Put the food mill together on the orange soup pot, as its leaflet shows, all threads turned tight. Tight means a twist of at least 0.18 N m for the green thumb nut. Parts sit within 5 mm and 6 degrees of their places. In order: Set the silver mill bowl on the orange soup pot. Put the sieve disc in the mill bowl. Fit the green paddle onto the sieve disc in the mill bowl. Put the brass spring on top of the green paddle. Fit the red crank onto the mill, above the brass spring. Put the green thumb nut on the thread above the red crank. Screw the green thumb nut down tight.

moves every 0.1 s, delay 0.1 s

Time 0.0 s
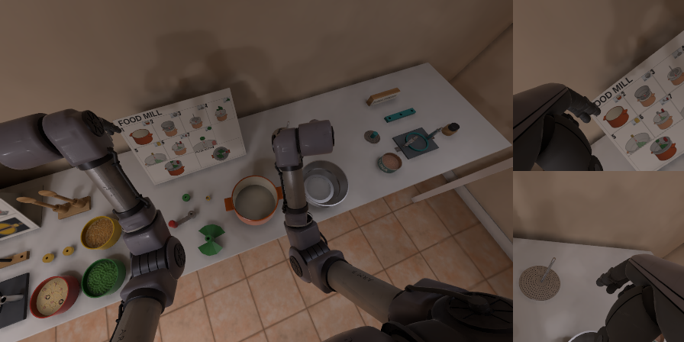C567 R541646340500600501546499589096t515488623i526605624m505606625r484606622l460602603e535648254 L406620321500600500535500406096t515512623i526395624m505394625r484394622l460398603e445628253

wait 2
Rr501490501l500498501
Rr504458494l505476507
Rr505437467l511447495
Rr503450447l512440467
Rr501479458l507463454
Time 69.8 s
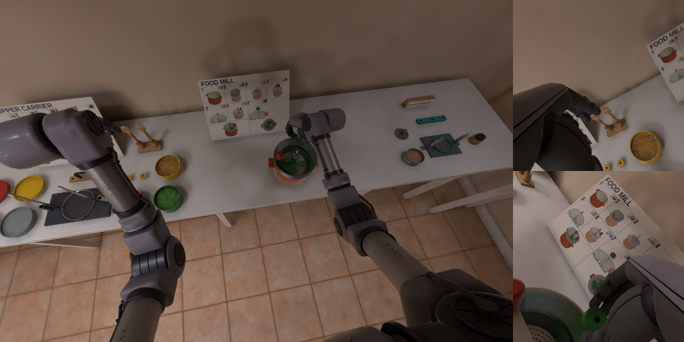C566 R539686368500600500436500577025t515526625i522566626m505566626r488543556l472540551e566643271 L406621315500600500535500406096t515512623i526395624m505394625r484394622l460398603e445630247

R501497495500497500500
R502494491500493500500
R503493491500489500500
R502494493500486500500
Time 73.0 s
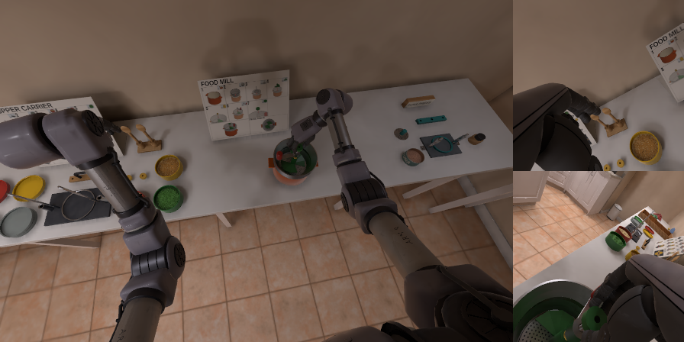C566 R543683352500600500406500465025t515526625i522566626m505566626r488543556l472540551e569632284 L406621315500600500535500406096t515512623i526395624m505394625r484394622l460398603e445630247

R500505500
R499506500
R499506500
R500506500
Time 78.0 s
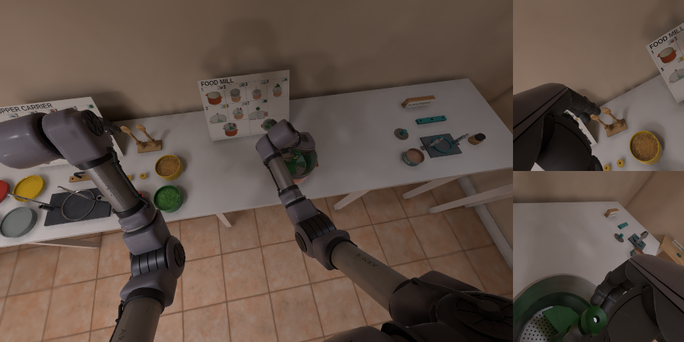C566 R543688352500600499587501550036t515521624i523572626m505571626r488542557l472540552e540646260 L406621315500600500535500406096t515512623i526395624m505394625r484394622l460398603e445630247

R500500501501445500500r500499505l500499504
R501499501501444501500t500501500r500500504l500499504
R501499501500444501500l500499503
R500499500500444501500i500499499
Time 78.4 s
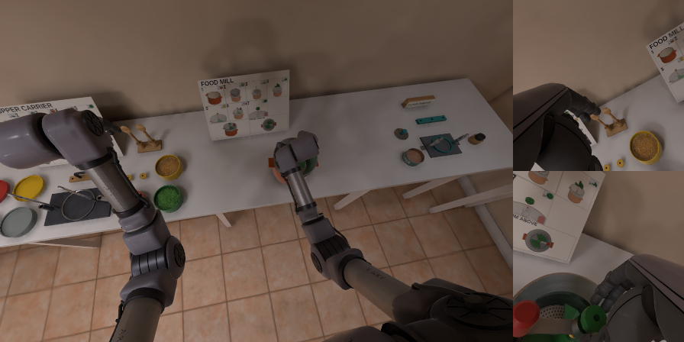C566 R543688352501600499524500597035t515522625i523572626m505571625r489540564l473538558e552653250 L406621315500600500535500406096t515512623i526395624m505394625r484394622l460398603e445630247

R499500500500444501500
R500499500500445501500
R500499501500444502500
R500499501499444502500
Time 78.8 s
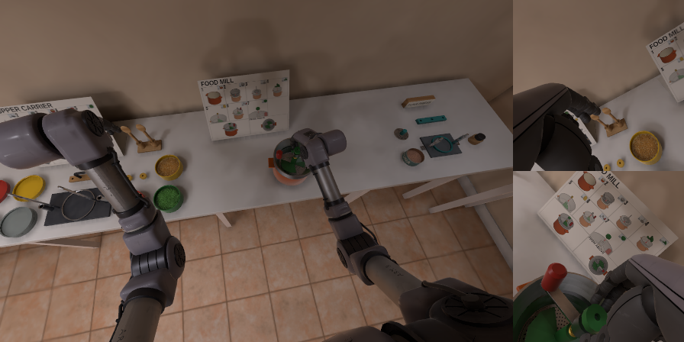C566 R543688352502600500447501585034t515522625i523571625m505571625r489540566l473538559e571652254 L406621315500600500535500406096t515512623i526395624m505394625r484394622l460398603e445630247

R500499501499444501500
R500498501499444501500
R500498500499445501500
R500498500499445501500
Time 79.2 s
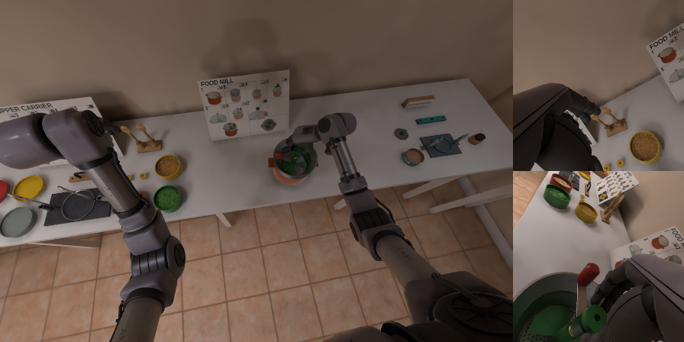C566 R543688352502600501402501519034t515522625i523571625m505571625r489540566l473538559e576643270 L406621315500600500535500406096t515512623i526395624m505394625r484394622l460398603e445630247

R500499500498446501500
R500498500498452500500
R499497500499463500500
R499498499499478500500
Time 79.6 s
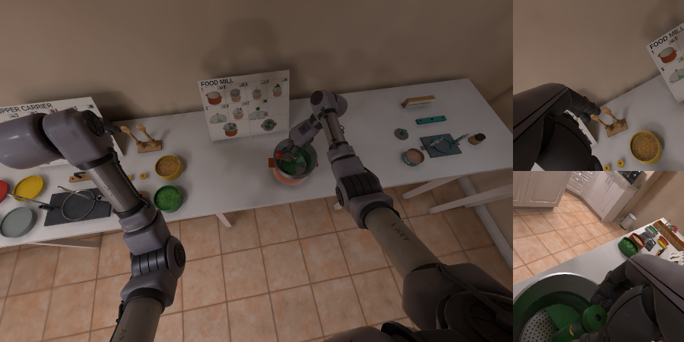C566 R543687352500600501415500447034t515522625i523571625m505571625r489540566l473538559e563627289 L406621316500600500535500406096t515512623i526395624m505394625r484394622l460398603e445630247

hold
hold
hold
R500500500
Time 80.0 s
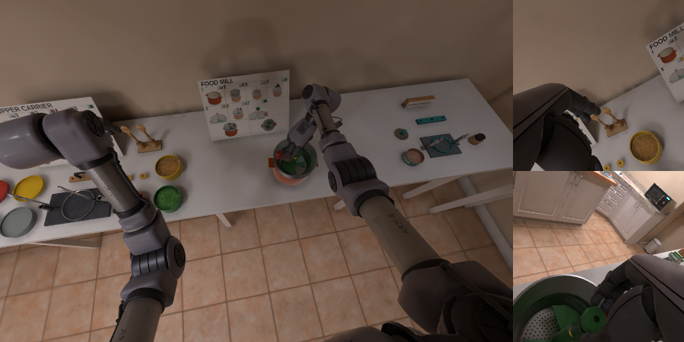C566 R543687352500600500427500432034t515522625i523571625m505571625r489540566l473538559e558621294 L406621315500600500535500406096t515512623i526395624m505394625r484394622l460398603e445630247

hold
R500500500500501500500t500504500i500498500m500497500
R500500500500503500500t500505500i500496500m500495500
R500500500500510500500t500505500m500495500
R500500500500519500500t499500500i500496500m500496500
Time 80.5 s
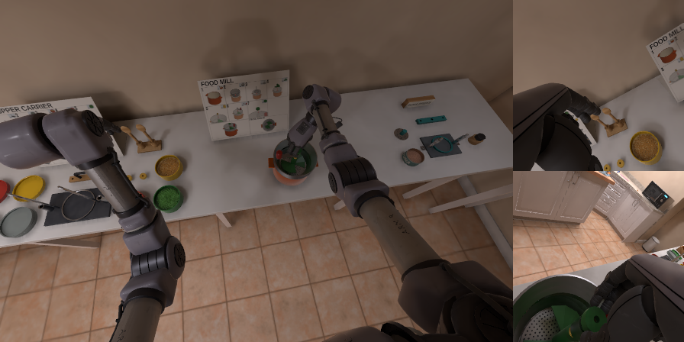C566 R543687352500600500424500434028t515525625i522568625m505568625r489540566l473538559e559621294 L406621315500600500535500406096t515512623i526395624m505394625r484394622l460398603e445630247

R500501499500531500500t500506499i500499500m500497499
R500501499500545500500t502517495i500494498m500493497r500500498l500500498
R500501499500553500500t503526491i499490497m500489495r500500497
R500501499500556501500t503522493m500490496l500500497
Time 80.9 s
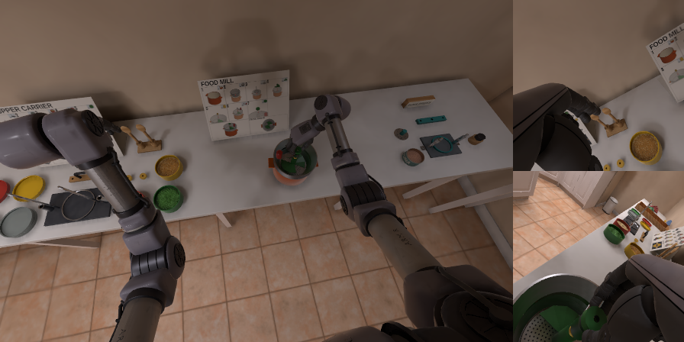C566 R543687352501600500402501480024t515527624i522567625m505567625r489540565l473538558e569634283 L406621315500600500535500406096t515512623i526395624m505394625r484394622l460398603e445630247

R499500500500557501500r500500497
R499500500501557501500t503520494r500500497l500500498
R499500500501556500500t503519495l500500498
R499500500501557500500t503518495i499491498m500491497r500500497l500500498
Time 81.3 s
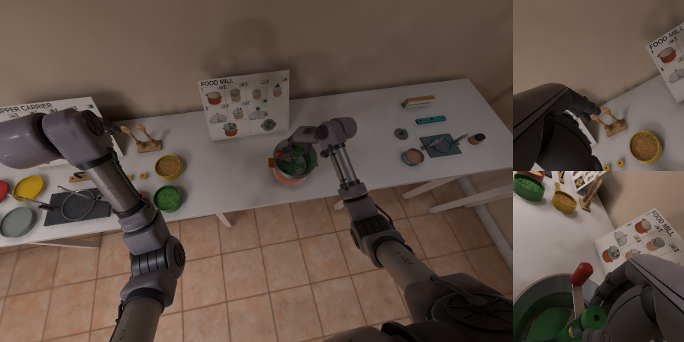C566 R543687352500600499418501557024t515528624i522567625m505566625r489540561l473538555e577646264 L406621315500600500535500406096t515512623i526395624m505394625r484394622l460398603e445630247

R499500501501556500500t503517495i499492498l500501498
R500500501501557499500t502516495m500492497r500501497l500501498
R500500501500556499500t502515496i499493499m500493498l500501498
R499500501500557499500t502514496l500501498
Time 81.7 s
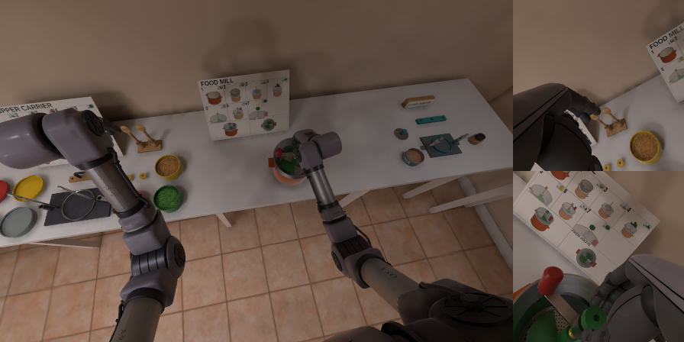C566 R543687352499600499485500599024t515528624i522567625m505566625r488541557l473539553e565653251 L406621315500600500535500406096t515512623i526395624m505394625r484394622l460398603e445630247

R499500501500556499500r500501499
R499501501500555498500t502513497l500501499
R500501501500556498500t502512497i500494498m500494498r500501499
R500500501499557499500r500501499
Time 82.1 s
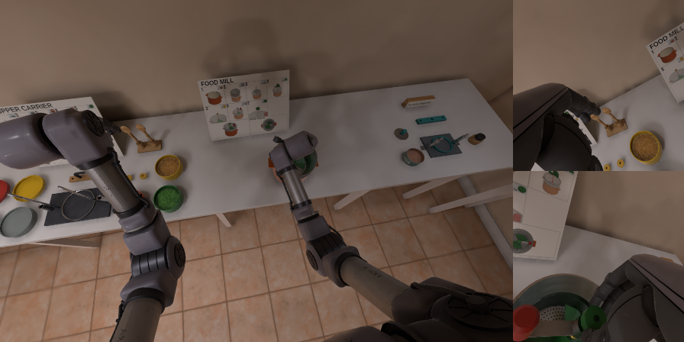C566 R542687352499600500561501579024t515527624i522567625m505566625r488542556l472540551e547651252 L406621315500600500535500406096t515512623i526395624m505394625r484394622l460398603e445630247

R500500501499556499500t502511497i500496498m500495498
R500500501499557499500t501512497
R500500500499557499500t502514496i500495499
R501500500499557499500t502517496i499493499m500493498
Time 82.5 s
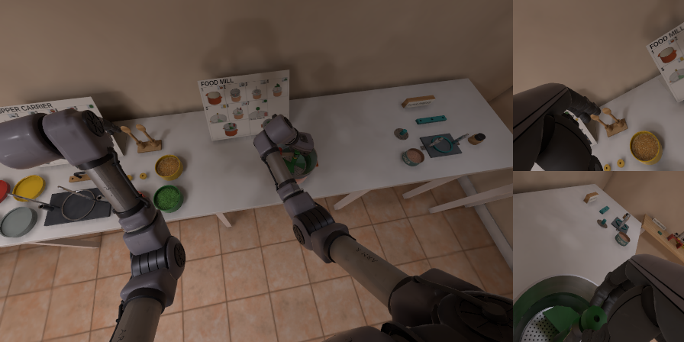C566 R543687352499600501599501510025t515527624i522567624m505566625r488543555l472540551e537641267 L406621315500600500535500406096t515512623i526395624m505394625r484394622l460398603e445630247

R501500499499552499500t503519494i499492498m500491497
R501499499498543499500i499491498
R501499499498529500500t503518495i499492498m500492497
R501499499499514500500t502517495
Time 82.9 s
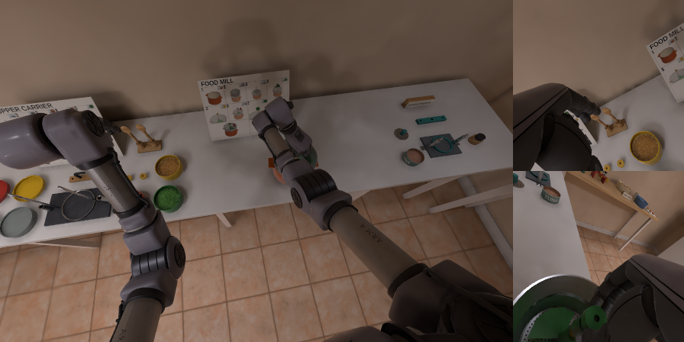C566 R543687352500600500584500445024t515528624i522567625m505566625r488543555l472540551e534624286 L406621315500600500535500406096t515512623i526395624m505394625r484394622l460398603e445630247

hold
Rt502515496i499493498m500493498
hold
R500500500500498500500t501508498i500496499m500496499
R500500500500496500500t500501500i500500501m500500499
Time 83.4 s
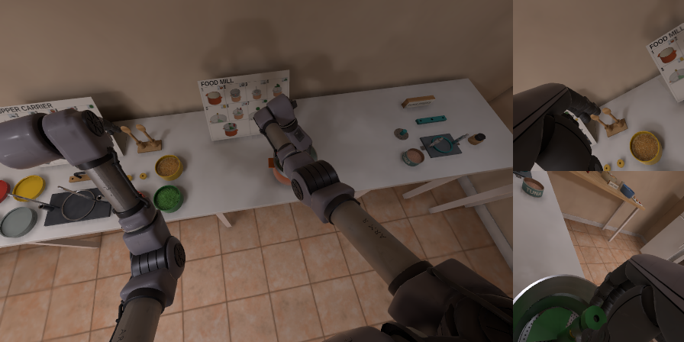C566 R543687352500600500580500440024t515527624i522567625m505566625r488543555l472540551e534619290 L406621315500600500535500406096t515512623i526395624m505394625r484394622l460398603e445630247

R500500500500490500500t500499500i500501500m500501500
R500500500500481500500
R500500499500468500500i500501500m500501500
R500501499500456500500t500499500i500501500m500501500
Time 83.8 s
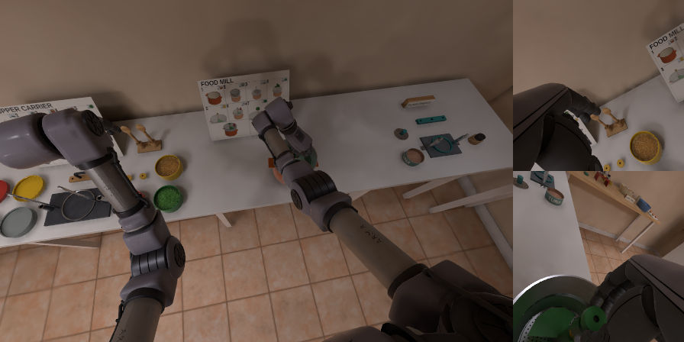C566 R543687352500600500591500458028t516525624i522568625m505568625r488543555l472540551e535625286 L406621315500600500535500406096t515512623i526395624m505394625r484394622l460398603e445630247

R500501499500447500500t500497500i500503500m500503500
R501501499500444500500
R501500500501443500500r500499503l500499502
R500500500501445500500t499499500r500498506l500499504
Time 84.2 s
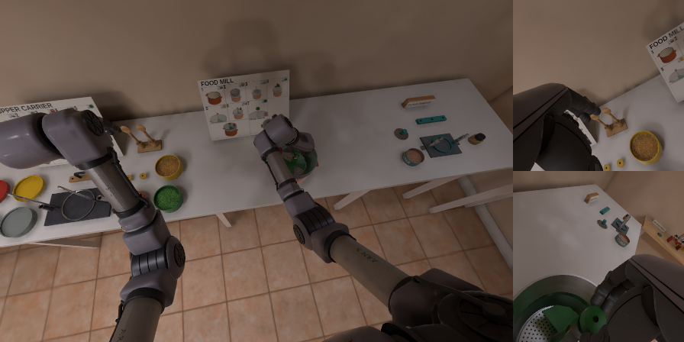C566 R543687352500600499595501531033t516523624i523571625m505571625r488543556l472540551e538641267 L406621315500600500535500406096t515512623i526395624m505394625r484394622l460398603e445630247

R500500500501444500500r500497507l500499504
R500500500501445500500r500499506l500499505
R501500501501444500500r500500504l500499504
R500500501501444501500r500500503l500499504
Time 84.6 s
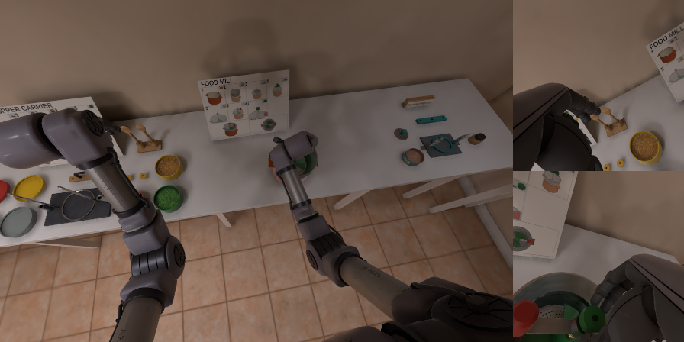C566 R543687352501600499544500590034t515522624i523572625m505571625r489540563l473538556e547651252 L406621315500600500535500406096t515512623i526395624m505394625r484394622l460398603e445630247

R500500501500443501500
R500500500500444501500
R499500501500444502500
R499499501500444502500
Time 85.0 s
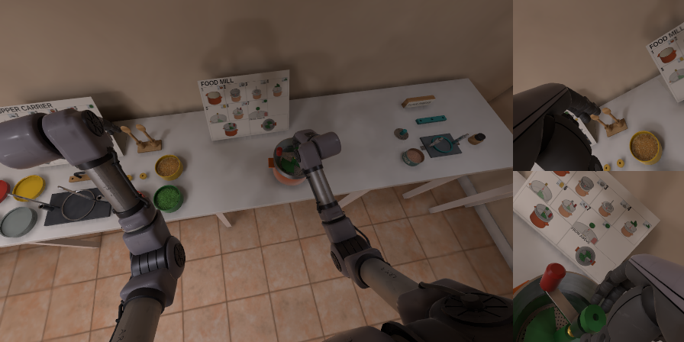C566 R543688352502600500465501594034t515522624i523572625m505571625r489540566l473538559e564653251 L406621315500600500535500406096t515512623i526395624m505394625r484394622l460398603e445630247

R500499501499444502500
R500499501499445501500
R500499501499444501500
R500499500499444502500
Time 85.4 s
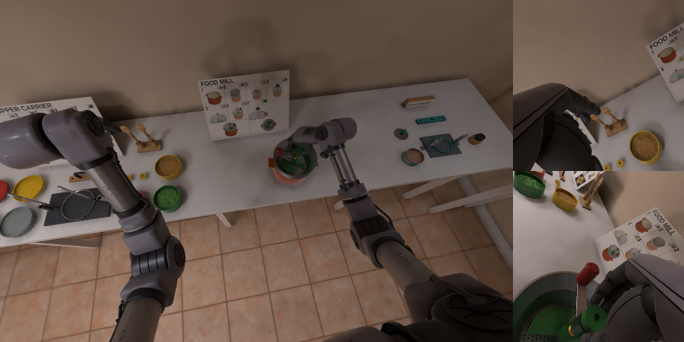C566 R543688352502600501408501539034t515522624i523572625m505571625r489540566l473538559e577646263 L406621315500600500535500406096t515512623i526395624m505394625r484394622l460398603e445630247

R500499500499444502500
R500499501499445501500
R499498500499448500500
R499498500499457500500
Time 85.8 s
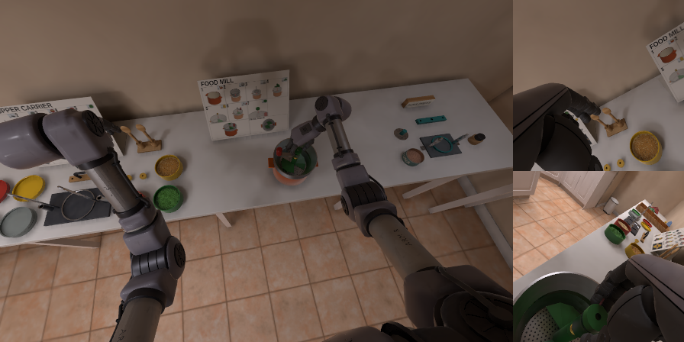C566 R543688352500600501408501461034t515522624i523572625m505571625r489540566l473538559e569634283 L406621315500600500535500406096t515512623i526395624m505394625r484394622l460398603e445630247

R499499499498471500500
R499498499499486500500
hold
R500500499499500499500
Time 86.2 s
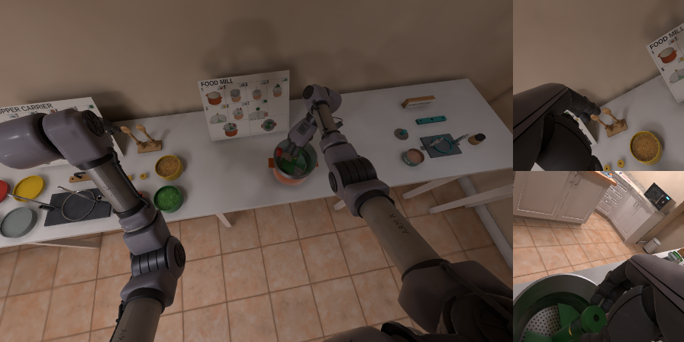C566 R543687352499600501427500432034t515522624i523572625m505571625r489540566l473538559e559621294 L406621315500600500535500406096t515512623i526395624m505394625r484394622l460398603e445630247

hold
hold
hold
hold
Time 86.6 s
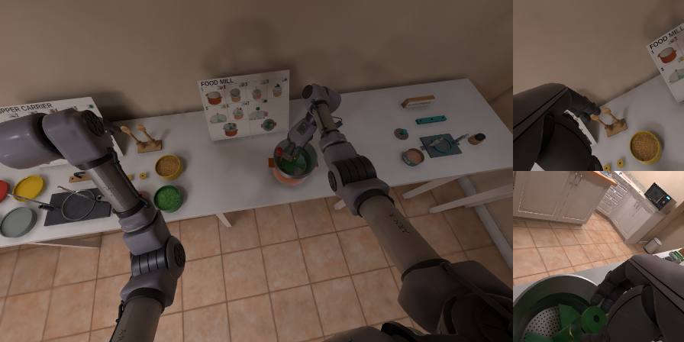C566 R543687352500600500427500432034t515522624i523572625m505571625r489540566l473538559e558620294 L406621315500600500535500406096t515512623i526395624m505394625r484394622l460398603e445630247

hold
R499500499
hold
hold
hold
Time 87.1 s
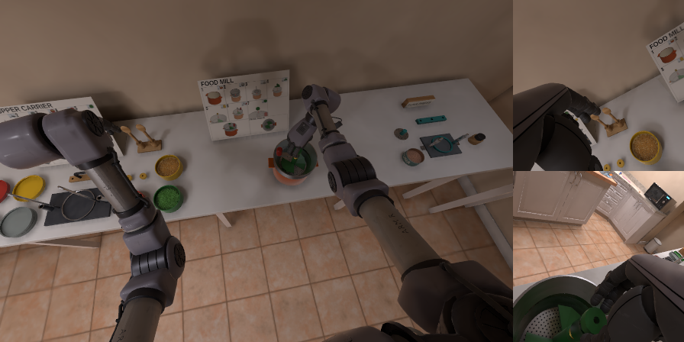C566 R543687351500600500427500432034t515522624i523572625m505571625r489540566l473538559e558621294 L406621315500600500535500406096t515512623i526395624m505394625r484394622l460398603e445630247

R500500501500502500500t500502500i500499500m500498500
R500500501500506500500t500505500i500496500m500495500
R500500500500514500500t500505500m500495500
R500501499500524500500t500501500i500496500m500496500
R500501499500538500500t501505499i500499500m500498499
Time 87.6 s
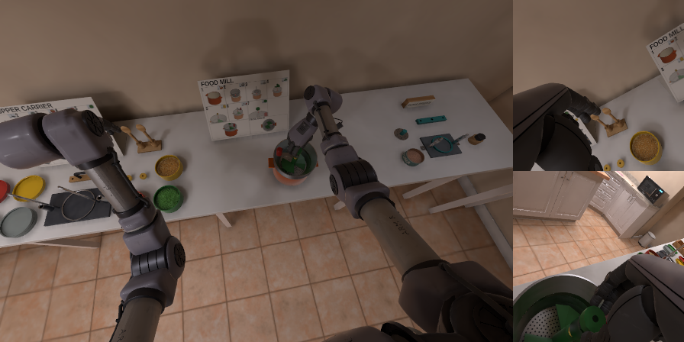C566 R543687352500600500420500440028t515525625i522569625m505567626r489540566l473538559e560624292 L406621315500600500535500406096t515512623i526395624m505394625r484394622l460398603e445630247

R501501499500549500500t502515496i500495498m500494497r500500498l500500498
R501500499501556501500t503523493i499491497m500491496r500500497
R499500499501556501500i499490497l500500497
R499500499500557501500i499489497m500490496r500500497
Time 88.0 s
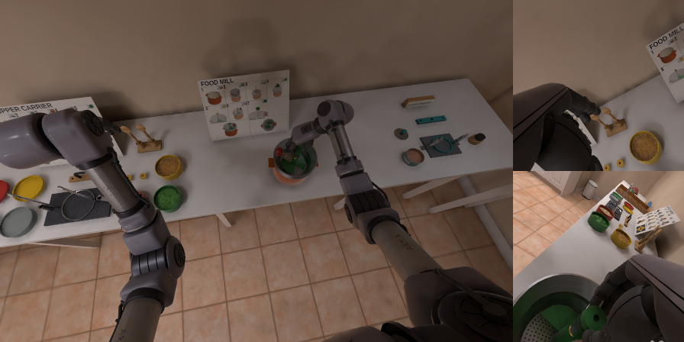C566 R543687352501600500400501500024t514527624i522568625m505566625r489540564l473538558e574639276 L406621315500600500535500406096t515512623i526395624m505394625r484394622l460398603e445630247

R499500500500556501500r500500497l500500498
R499500500501555500500l500500498
R499500500501557500500m500490497r500500497l500500498
R500500501501556500500
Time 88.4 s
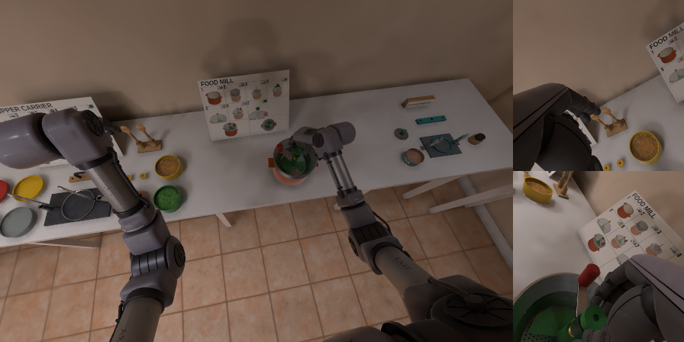C566 R543688351500600499431501573024t514528624i522568625m505566625r489540560l473538555e575650257 L406621315500600500535500406096t515512623i526395624m505394625r484394622l460398603e445630247

R500500501501556499500t503519494m500491497r500501497l500501498
R499500501500556498500i499490498l500501498
R499500500500557499500t503518495m500492497l500501498
R499500500500555499500i499491498r500501499
